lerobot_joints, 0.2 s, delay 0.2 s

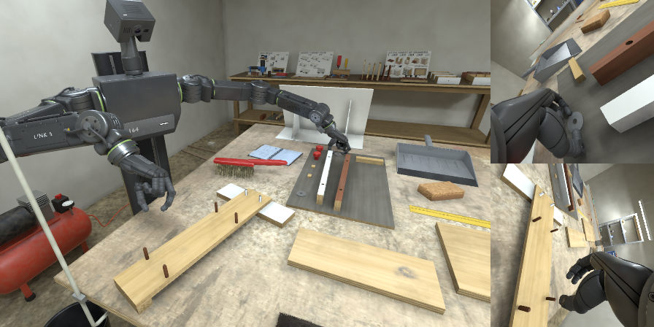R joints 86 48 -79 101 67 -58 -9, 608 -159 153, 39 -24 -89, 53 85 0, 27, tips 12 20 104, 20 59 105, 6 59 105, -8 34 56, -18 33 50. L joints 69 73 -81 57 71 -45 34, 529 655 7, -1 0 -100, -76 -64 1, 15, tips 14 -19 91, 14 -57 92, 5 -37 56, -8 -33 50, -18 -34 45. Torso joints 599. Base. Camera 1089 -268 476, -72 53 -45, 61 79 -3
{"right_j1.pos": 85.8, "right_j2.pos": 47.5, "right_j3.pos": -79.3, "right_j4.pos": 100.8, "right_j5.pos": 66.9, "right_j6.pos": -58.2, "right_j7.pos": -9.3, "right_grip.pos": 33, "right_thumb_x.pos": 12.4, "right_thumb_y.pos": 19.6, "right_thumb_z.pos": 104.3, "right_index_x.pos": 20.2, "right_index_y.pos": 59.1, "right_index_z.pos": 104.8, "right_middle_x.pos": 5.6, "right_middle_y.pos": 58.7, "right_middle_z.pos": 105.1, "right_ring_x.pos": -8.1, "right_ring_y.pos": 33.9, "right_ring_z.pos": 55.7, "right_little_x.pos": -17.9, "right_little_y.pos": 32.8, "right_little_z.pos": 50.3, "left_j1.pos": 69.0, "left_j2.pos": 72.9, "left_j3.pos": -81.3, "left_j4.pos": 57.1, "left_j5.pos": 71.0, "left_j6.pos": -44.6, "left_j7.pos": 34.0, "left_grip.pos": 19, "left_thumb_x.pos": 14.0, "left_thumb_y.pos": -19.2, "left_thumb_z.pos": 90.8, "left_index_x.pos": 14.2, "left_index_y.pos": -57.5, "left_index_z.pos": 91.6, "left_middle_x.pos": 5.3, "left_middle_y.pos": -36.7, "left_middle_z.pos": 56.3, "left_ring_x.pos": -8.1, "left_ring_y.pos": -33.5, "left_ring_z.pos": 50.0, "left_little_x.pos": -18.0, "left_little_y.pos": -33.6, "left_little_z.pos": 45.0, "t1.pos": 598.7, "forward.pos": 0.0, "left.pos": 0.0, "turn_left.pos": 0.0}

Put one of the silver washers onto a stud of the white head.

{"right_j1.pos": 85.8, "right_j2.pos": 47.6, "right_j3.pos": -79.3, "right_j4.pos": 100.9, "right_j5.pos": 66.9, "right_j6.pos": -58.2, "right_j7.pos": -9.2, "right_grip.pos": 33, "right_thumb_x.pos": 12.5, "right_thumb_y.pos": 19.7, "right_thumb_z.pos": 104.3, "right_index_x.pos": 20.2, "right_index_y.pos": 59.1, "right_index_z.pos": 104.8, "right_middle_x.pos": 5.6, "right_middle_y.pos": 58.8, "right_middle_z.pos": 105.0, "right_ring_x.pos": -8.1, "right_ring_y.pos": 33.8, "right_ring_z.pos": 55.3, "right_little_x.pos": -17.5, "right_little_y.pos": 32.9, "right_little_z.pos": 50.0, "left_j1.pos": 70.0, "left_j2.pos": 73.5, "left_j3.pos": -80.8, "left_j4.pos": 58.2, "left_j5.pos": 70.6, "left_j6.pos": -46.0, "left_j7.pos": 34.0, "left_grip.pos": 0, "left_thumb_x.pos": 14.4, "left_thumb_y.pos": -23.4, "left_thumb_z.pos": 89.6, "left_index_x.pos": 15.2, "left_index_y.pos": -51.9, "left_index_z.pos": 90.0, "left_middle_x.pos": 5.3, "left_middle_y.pos": -37.8, "left_middle_z.pos": 54.0, "left_ring_x.pos": -8.1, "left_ring_y.pos": -34.4, "left_ring_z.pos": 48.6, "left_little_x.pos": -18.0, "left_little_y.pos": -34.7, "left_little_z.pos": 43.8, "t1.pos": 598.6, "forward.pos": -0.1, "left.pos": 0.0, "turn_left.pos": 0.0}
